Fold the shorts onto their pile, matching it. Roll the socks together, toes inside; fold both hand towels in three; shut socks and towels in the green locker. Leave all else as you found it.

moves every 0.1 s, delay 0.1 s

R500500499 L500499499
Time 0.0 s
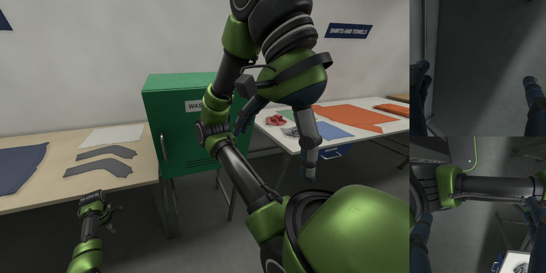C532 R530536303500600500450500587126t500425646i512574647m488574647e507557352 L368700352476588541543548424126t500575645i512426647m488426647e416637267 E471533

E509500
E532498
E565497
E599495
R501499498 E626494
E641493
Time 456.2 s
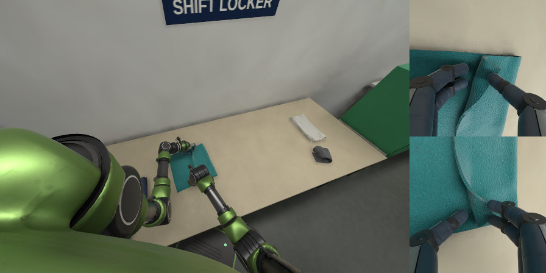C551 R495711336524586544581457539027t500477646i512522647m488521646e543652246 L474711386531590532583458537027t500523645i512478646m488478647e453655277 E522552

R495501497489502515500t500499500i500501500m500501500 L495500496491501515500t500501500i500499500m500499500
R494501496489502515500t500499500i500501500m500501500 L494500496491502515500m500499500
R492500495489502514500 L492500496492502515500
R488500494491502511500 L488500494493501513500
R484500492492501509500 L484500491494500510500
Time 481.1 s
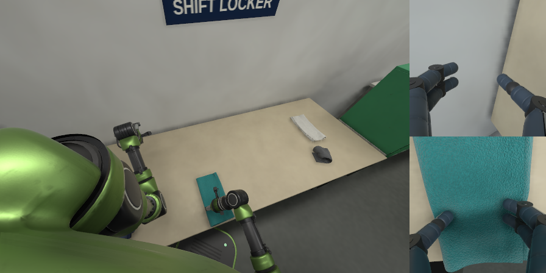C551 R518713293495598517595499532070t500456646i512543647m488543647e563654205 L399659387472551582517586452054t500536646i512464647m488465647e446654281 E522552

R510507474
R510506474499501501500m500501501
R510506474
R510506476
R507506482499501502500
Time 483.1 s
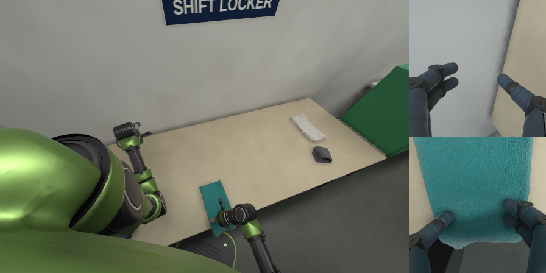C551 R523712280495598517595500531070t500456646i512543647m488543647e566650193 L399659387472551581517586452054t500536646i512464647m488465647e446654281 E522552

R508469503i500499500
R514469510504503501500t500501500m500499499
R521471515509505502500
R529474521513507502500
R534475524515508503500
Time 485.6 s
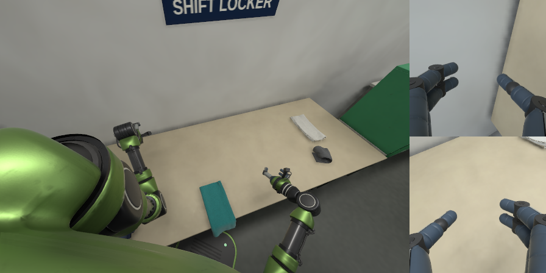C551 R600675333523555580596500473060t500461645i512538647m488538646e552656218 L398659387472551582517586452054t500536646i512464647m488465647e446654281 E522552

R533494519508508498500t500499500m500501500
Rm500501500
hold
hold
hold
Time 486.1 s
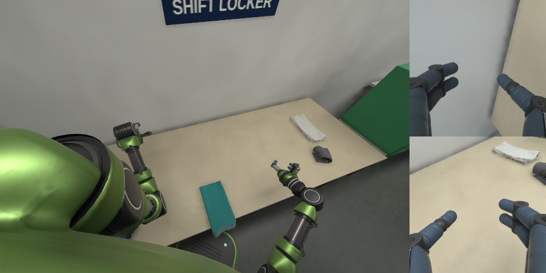C551 R610673340530548582594501465060t500461645i512538647m488538647e555656221 L398659387472551581517586452054t500536646i512464647m488465647e446654280 E522552

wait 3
R500500499
hold
hold
B499499501
B497495504
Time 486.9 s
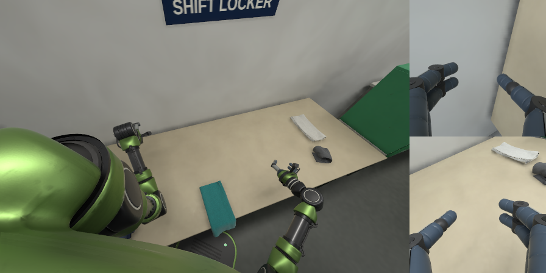C551 R610673340531548582594501465060t500461645i512538647m488538647e555656221 L398659387472551581517586452054t500536646i512464647m488465647e446654281 E522552

R500500499 B493488508
B490481513
B486475517
B483470521
B479464525
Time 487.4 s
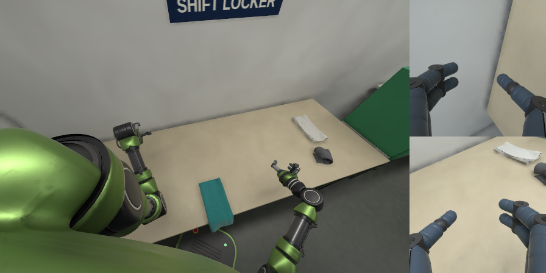C551 R610674339531548582594501465060t500461645i512538647m488538647e555656221 L399659386472551581517586452054t500536646i512464647m488465647e447654280 E522552

B477458529
B474453532
B472449535
L502498498 B470445538
B469441541
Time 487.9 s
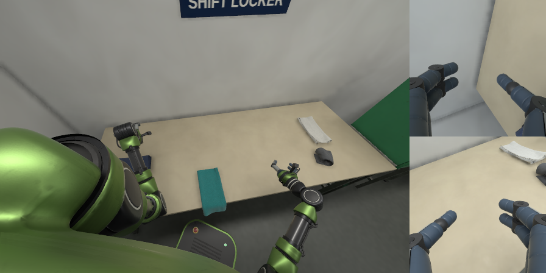C551 R610674340531548582594501465060t500461645i512538647m488538647e555656221 L399659386472551582517586452054t500536646i512464647m488465647e447654280 E522552

B467438543
B466435544
B465434545
B464433546
B464432547
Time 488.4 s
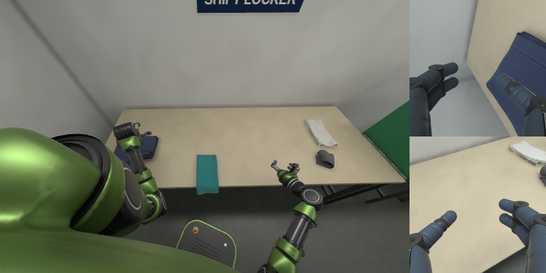C551 R610674340531548582594501465060t500461645i512538647m488538647e555656221 L399659387472551582517586452054t500536646i512464647m488465647e446654281 E522552

B464432547
B465433546
B465435545
B466437543
B468440541
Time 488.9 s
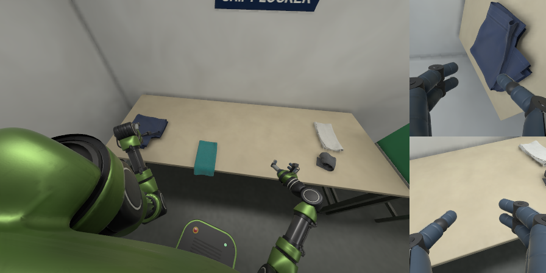C551 R610674340531548582594501465060t500461645i512538647m488538647e555656222 L398659387472550582517586452054t500536646i512464647m488465647e446654281 E522552

B470443539
B472447537
B473452534
B476457530
B479462526
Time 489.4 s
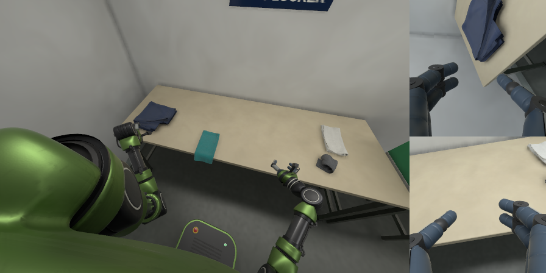C551 R610674340531548582594501465060t500461645i512538647m488538647e554656222 L398659387472550582517586452054t500536646i512464647m488465647e446654281 E522552

B482467523
B485474519
B488480514
B492486509
B496492505
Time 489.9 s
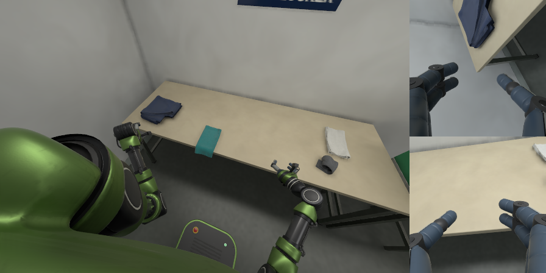C551 R610674340531548582594501465060t500461645i512538647m488538647e554656222 L398659387472550582517586452054t500536646i512464647m488465647e446654281 E522552

hold
hold
hold
hold
hold
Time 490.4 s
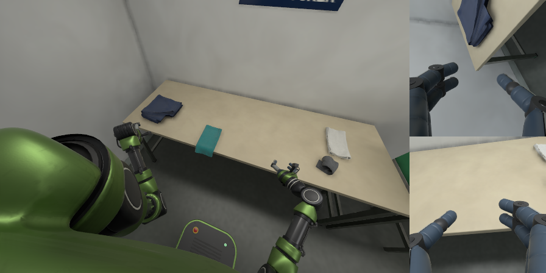C551 R610674340531548582594501465060t500461645i512538647m488538647e555656221 L399659386472551581517586452054t500536646i512464647m488465647e446654280 E522552

hold
hold
hold
hold
E496498
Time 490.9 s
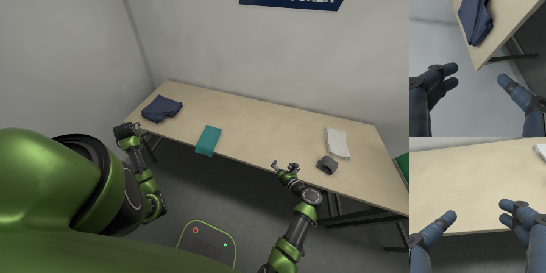C551 R610674340531548582594501465060t500461645i512538647m488538647e555656221 L399659387472551581517586452054t500536646i512464647m488465647e446654281 E522552

E488494
E482491
E484492
hold
hold
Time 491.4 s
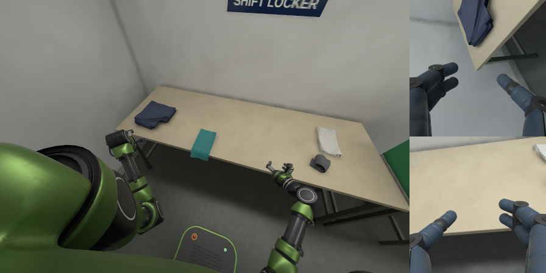C550 R603674346525548584596501471060t500461645i512538647m488538647e556656224 L389659379466551580520586454054t500536646i512464647m488465647e443655276 E518550

hold
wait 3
L515508497501503500500t500501500m500499500
L529517495503507501500
L542525493504510501500
L545526492505511501500t500501500i500499500m500499500
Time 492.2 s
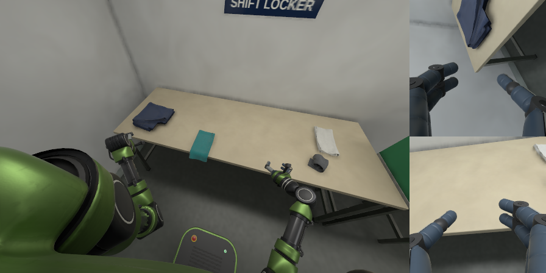C549 R602674346525548584596501471060t500461645i512538647m488538647e556656224 L394663378469549581518587454055t500537646i512464647m488464647e447656270 E518550

L546527493504511501500
L546527493504511501500t500501500m500499500
L545527494504511501500i500499500m500499500
L545527493505510500500t500501500m500499500
L545527493505511500500i500499500m500499500
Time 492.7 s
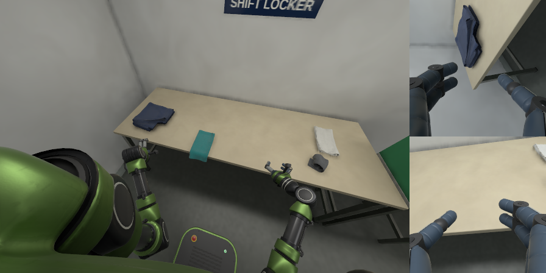C549 R602674347525548584596501471060t500461645i512538647m488538647e555657225 L413674376482544588509590457057t500538646i512464647m488464647e454656256 E518550

L545528493504511501500t500501500i500499500m500499500
L545527493504511501500i500499500m500499500
L544528493504511501500t500501500i500499500m500499500
L543528492504510500500i500499500m500499500
L542528491504510500500t500501500i500498500m500499500
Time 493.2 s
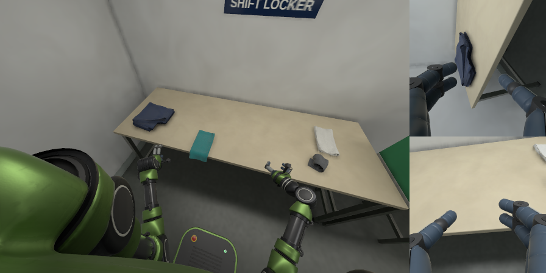C549 R602674347525548584596501471060t500461645i512538647m488538647e555657225 L432686374495538592502592462059t500539646i512463647m488463647e456655245 E518550

L541528490504510499500t500501500i500499500m500499500
L540528489504510499500t500501500i500499500m500499500
L540528489504509499500t500501500m500499500
L540529489504509499500t500501500i500499500m500498500
L540529489503509499500t500501500
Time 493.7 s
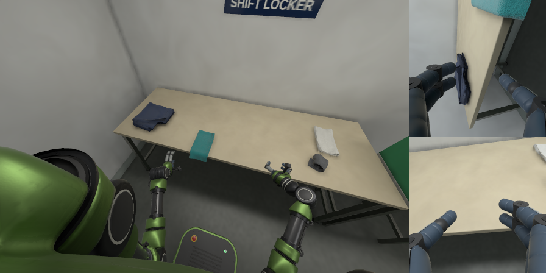C549 R602674347525548584596501471060t500461645i512538647m488538647e555657225 L449698371507533594498594467061t500540646i512461647m488462646e454654238 E518550

L540529489503510499500t500501500i500499500
L540528489503510500500i500499500
L540528489504510500500t500501500i500499500m500499500
L539528492504509500500i500499500
L537527495503509499500
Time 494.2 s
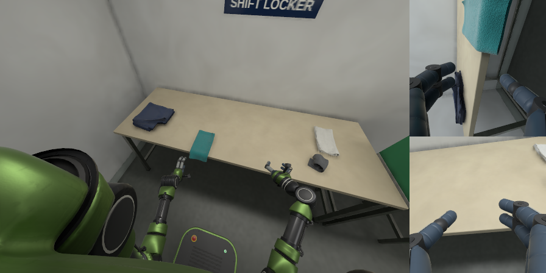C549 R602674347525548584596501471060t500461645i512538647m488538647e555657225 L467710367520528594494596472063t500541646i512461647m488460646e450653237 E518550

L535525502
L532524508501504499500
L530523515
L526521518
L518515514
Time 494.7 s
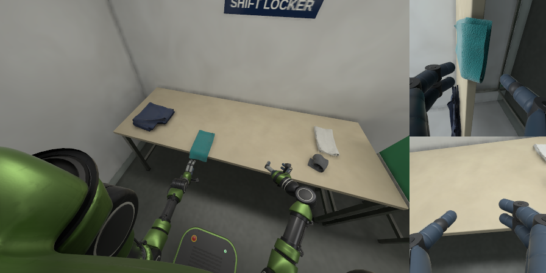C549 R602674347525548584596501471060t500461645i512538647m488538647e555657225 L481721369527526593493597475064t500541646i512460647m488460646e448655246 E518550

hold
L503502501
hold
hold
hold
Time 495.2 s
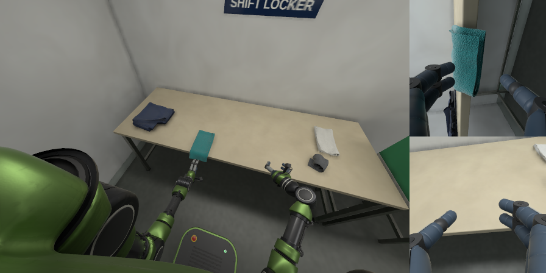C549 R602674347525548584596501471060t500461645i512538647m488538647e555657225 L484723372527526593493597475064t500541646i512460647m488460646e449656249 E518550

hold
hold
L499500500
L498500500
hold
L499500500
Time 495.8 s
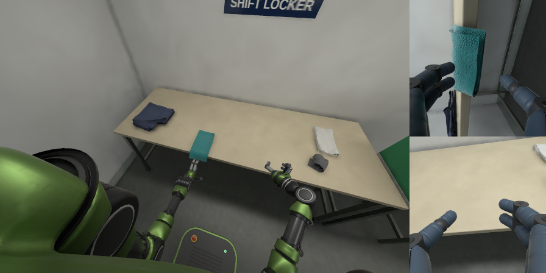C549 R602674347525548584596501471060t500461645i512538647m488538647e555657225 L484724372527526593493597475064t500541646i512460647m488460646e449656250 E518550

hold
hold
L502499507501500500500t500502500i500498500m500499500
L505499515t500503500i500497500m500497500
L507499522502500500500
L507499524502500500500t500502500i500497500m500497500
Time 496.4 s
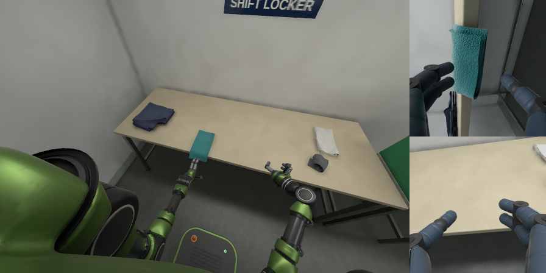C549 R602674347525548584596501471060t500461645i512538647m488538647e555657225 L485724377527525593493597476068t500543646i512458647m488458646e450656254 E518550

L507499524502500499500
L507498524502500499500t500502500i500498500m500498500
L507498524502500499500t500502500
L506498522502500500500
L504499516502500500500i500499500
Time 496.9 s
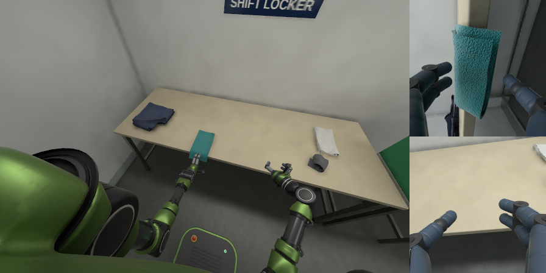C549 R602674347525548584596501471060t500461645i512538647m488538647e555657225 L488723387527522594494598479073t500546646i512456647m488456646e453657263 E518550

L502499508
hold
hold
hold
hold
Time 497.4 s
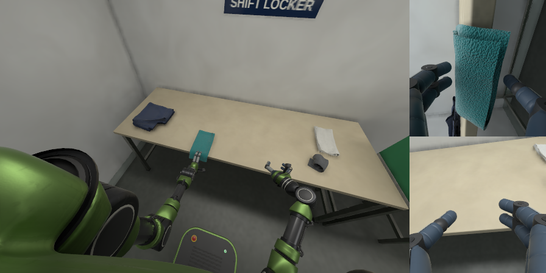C549 R602674347525548584596501471060t500461645i512538647m488538647e555657225 L489723389527521594494598480073t500546646i512455647m488456646e453656265 E518550

L500499499m500501500
Lt500496500i500503500m500503500
L499498498t500497500
L499498498t500495500i500505500m500505500
L499497498t500495500i500505500m500505500
L499497498t500495500i500505500m500505500
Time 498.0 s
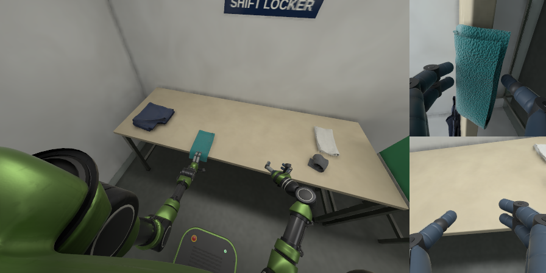C549 R602674347525548584596501471060t500461645i512538647m488538647e555657225 L488723389527521594494598480064t500541646i512460647m488460646e453656265 E518550

Lt500495500i500505500m500505500
L499498498500499500500t500495500i500505500m500505500
L500498498t500495500i500505500m500505500
L500497498t500495500i500505500m500505500
Lt500495500i500505500m500505500
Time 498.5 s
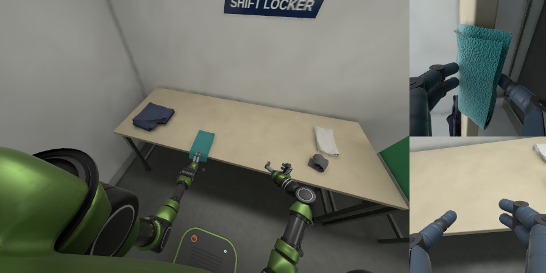C549 R602674347525548584596501471060t500461645i512538647m488538647e555657225 L488722388526521594494598480049t500533646i512467647m488467647e453657264 E518550

L499497498i500503500m500502500
Lt500491498i500507499m500507499
L499498498t500485496i500512497m500512498
L499498499t500485495i500513497m500513497
L499498499t500488497i500511498m500511498
